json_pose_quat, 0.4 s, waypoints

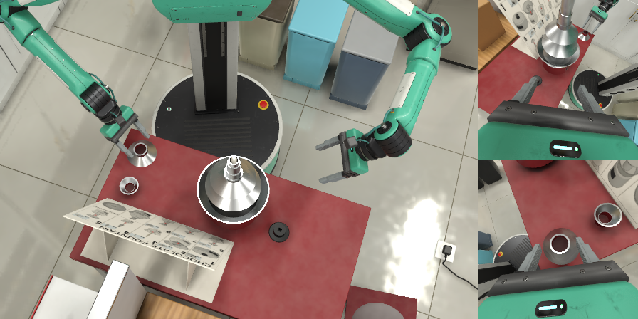R 353 -257 53, 38 48 -79, 78 -62 0, 72. L 552 272 298, -2 -72 -70, -100 2 0, 85. Camera 1126 -9 1683, -40 4 -92, 6 100 2
{"right": {"position": [0.353, -0.257, 0.053], "rotation": [0.141, -0.853, -0.410, -0.290], "gripper": 0.072}, "left": {"position": [0.552, 0.272, 0.298], "rotation": [0.278, 0.643, -0.660, 0.272], "gripper": 0.085}}

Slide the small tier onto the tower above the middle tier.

{"right": {"position": [0.361, -0.248, 0.036]}, "left": {"rotation": [0.281, 0.643, -0.659, 0.272]}}
